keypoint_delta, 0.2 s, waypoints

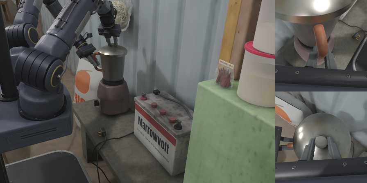R -124 400 1374, 11 90 43, 97 0 -25, 29. L -221 529 1395, 63 71 -33, -48 2 -88, 15. Camera 806, 1 45 89, 100 -3 0

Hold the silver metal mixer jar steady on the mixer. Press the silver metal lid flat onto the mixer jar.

R500506500528500492473500506 L500500500507500513494500488
